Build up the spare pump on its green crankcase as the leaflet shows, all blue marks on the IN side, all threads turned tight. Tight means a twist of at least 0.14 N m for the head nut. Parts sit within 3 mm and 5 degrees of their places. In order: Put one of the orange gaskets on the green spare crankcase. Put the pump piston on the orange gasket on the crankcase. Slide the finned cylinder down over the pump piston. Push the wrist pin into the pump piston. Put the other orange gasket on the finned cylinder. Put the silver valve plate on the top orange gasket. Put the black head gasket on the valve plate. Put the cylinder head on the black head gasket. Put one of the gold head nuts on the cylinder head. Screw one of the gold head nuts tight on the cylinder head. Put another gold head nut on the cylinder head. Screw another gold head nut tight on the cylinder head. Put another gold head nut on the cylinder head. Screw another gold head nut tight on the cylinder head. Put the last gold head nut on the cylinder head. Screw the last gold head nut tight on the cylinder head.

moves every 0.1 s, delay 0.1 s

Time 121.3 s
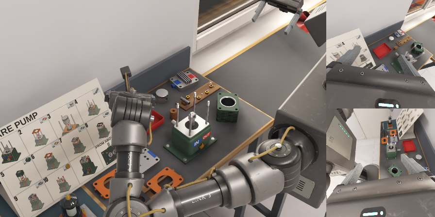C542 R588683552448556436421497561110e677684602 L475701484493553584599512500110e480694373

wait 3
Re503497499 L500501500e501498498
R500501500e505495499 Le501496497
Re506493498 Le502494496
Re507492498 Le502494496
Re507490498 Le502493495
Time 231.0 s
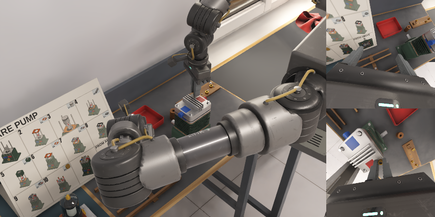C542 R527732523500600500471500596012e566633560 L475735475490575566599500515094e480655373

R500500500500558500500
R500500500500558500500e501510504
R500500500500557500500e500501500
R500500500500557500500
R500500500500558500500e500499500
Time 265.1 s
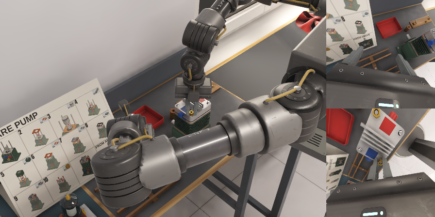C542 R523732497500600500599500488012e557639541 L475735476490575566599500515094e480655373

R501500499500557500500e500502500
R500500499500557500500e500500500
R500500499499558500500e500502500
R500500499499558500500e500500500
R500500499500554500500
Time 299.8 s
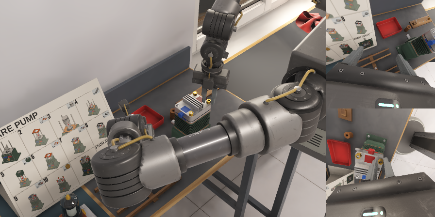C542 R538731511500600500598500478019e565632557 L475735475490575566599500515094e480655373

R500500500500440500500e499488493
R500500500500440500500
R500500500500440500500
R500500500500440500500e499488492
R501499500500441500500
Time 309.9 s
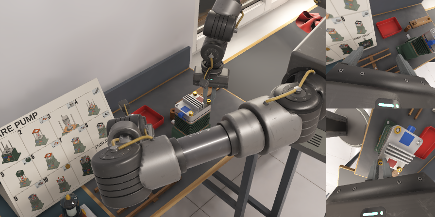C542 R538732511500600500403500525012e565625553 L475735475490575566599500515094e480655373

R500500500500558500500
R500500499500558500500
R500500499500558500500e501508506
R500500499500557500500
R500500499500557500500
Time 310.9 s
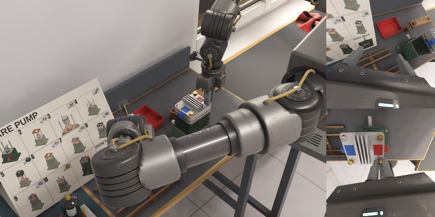C542 R538732511500600500564500577012e565638559 L475735476490575566599500515094e480655373

R500500499500557500500e500501500
R500500499500558500500e500502501
R500500499500557500500e500496500
R500500499500557500500
R500500499500557500500e500501500
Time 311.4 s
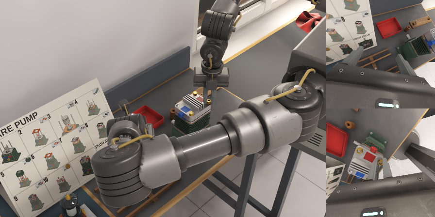C542 R538732511500600500599500487012e565637559 L475735476490575566599500515094e480655373

R500500499500558500500e500498500
R500500499500557500500
R500500499500558500500e500503500
R500500499500558500500e500498500
R500500499500545500500
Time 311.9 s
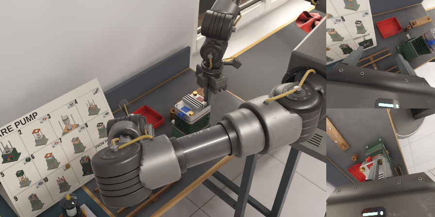C542 R538732511500600500541500409012e565638559 L475735476490575566599500515094e480655373

R500500499500524500500e500498500
hold
hold
hold
R500500499500500501510
R500500499500500501507
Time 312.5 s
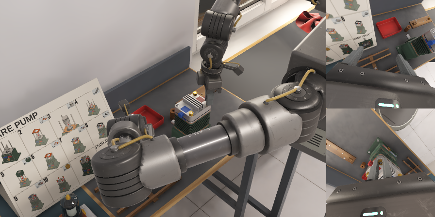C542 R538732511500600500511500401012e565637559 L475735475490575566599500515094e480655373

hold
hold
R500499500500487500500
R500499501500465500500
R500500501500448500500e499490495
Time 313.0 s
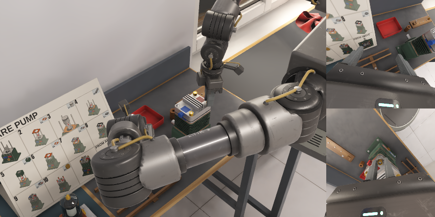C542 R538732511500600500523500403019e565637559 L475735475490575566599500515094e480655373

R501500500500441500500
R500500500500440500500
R500500500500439500500e499487494
R500500500500440500500
R501499500500440500500
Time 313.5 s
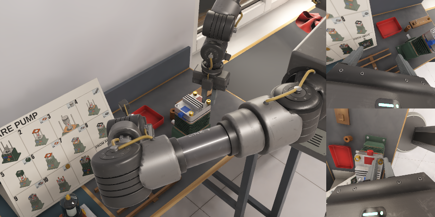C542 R538732511500600500595500469019e565631557 L475735475490575566599500515094e480655373

R501500500500441500500
R500500500500439500500e499486491
R500500501500440500500
R500499500500440500500
R500499500500440500500
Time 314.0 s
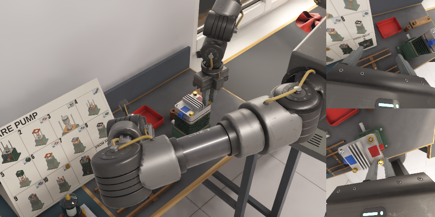C542 R538732511500600500574500567019e564625553 L475735475490575566599500515094e480655373

R500500500500440501500e499487490
R501500500500440501500e500494496
R501500500500441500500
R501500500500440500500
R499500501500440500500e500501501
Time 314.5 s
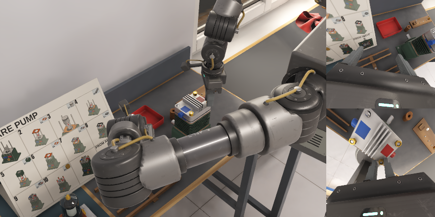C542 R538732511500600500480500598019e564621550 L475735475490575566599500515094e480655373

R500500500500440500500
R500500500500440500500e500504503
R500499500500440500500
R500500500500440500500e500501501
R500500501500440500500e500502502
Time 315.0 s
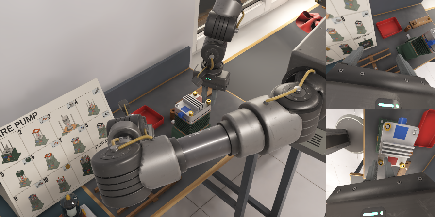C542 R538732511500600500405500531019e564621550 L475735475490575566599500515094e480655373

R501500500500440500500
R500500500500446500500e500498498
R500500500500457500500e500502501
R500500500500473500500
R500499500500487500500
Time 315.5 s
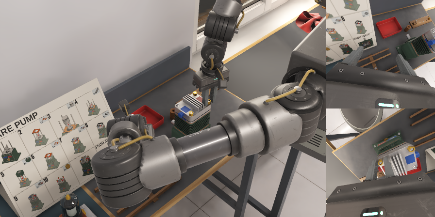C542 R538732511500600500416500445019e564621550 L475735475490575566599500515094e480655373

R501500500
hold
R501500500500501500490
hold
hold
hold
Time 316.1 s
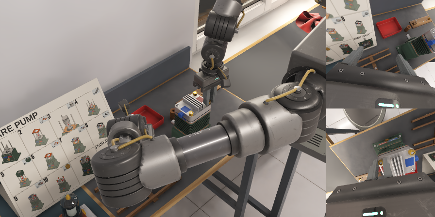C542 R538732511500600500420500440013e564621550 L475735475490575566599500515094e480655373

R499500500500512500500
R499500500500533500500
R500500500500550500500
R500500500500557500500
R500500500500558500500
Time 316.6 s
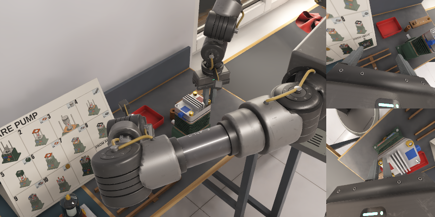C542 R538732511500600500406500466012e564624551 L475735475490575566599500515094e480655373

R500500500500558500500
R500500500500558500500
R501500500500557500500
R501500500500557500500e501509505
R501500500500558500500
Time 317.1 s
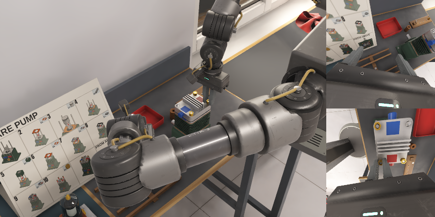C542 R538732511500600500427500569012e565630556 L475735475490575566599500515094e480655373

R501500500500558500500
R501500500500558500500
R501500499500557500500
R501500499500557500500
R501500499500557500500e501507504
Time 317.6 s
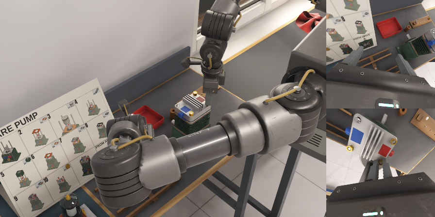C542 R538732511500600500519500598012e565636559 L475735475490575566599500515094e480655373

R501500499500558500500e500498500
R501500499500558500500e500498500
R501500498500557500500
R501500498500557500500e499500498
R501500498500557500500e499497498
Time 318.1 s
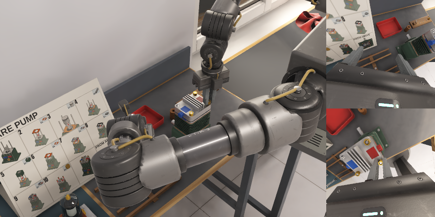C542 R538732512500600500593500536012e565638559 L475735475490575566599500515094e480655373

R500500498500558500500
R500500498499557500500e500499499
R500500498499558500500e500497499
R500500498499558500500
R500500498500557500500e500499500
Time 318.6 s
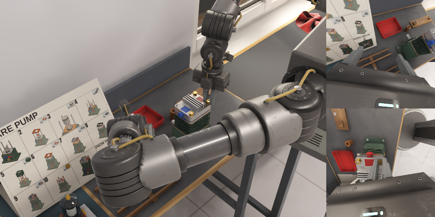C542 R538732512500600500580500440012e565637559 L475735476490575566599500515094e480655373

R499500499500557500500e500497500
R499500499500546500500
R499500499500525501500
hold
hold
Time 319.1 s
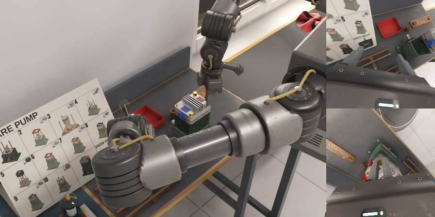C542 R538732511500600500512500401012e565637559 L475735475490575566599500515094e480655373

hold
R499500499500500500510
R499500499500500500507
hold
hold
R500500500500496500500
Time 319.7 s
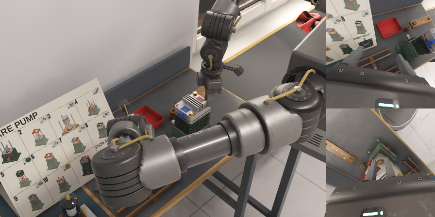C542 R538732511500600500511500401019e565638559 L475735475490575566599500515094e480655373

R501500501500477500500
R501499501500457500500e500491498
R500499500500446500500
R500500499500443500500e499487495
R500500499499443500500
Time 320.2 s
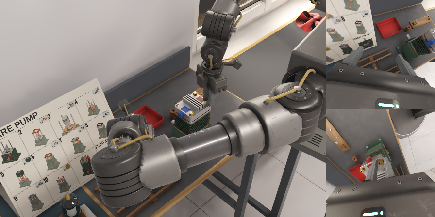C542 R538732511500600500556500417019e565635558 L475735475490575566599500515094e480655373

R500500501500443500500
R500500501500443500500e499488493
R501500500500442500500
R501499500500442500500
R500499500500443500500
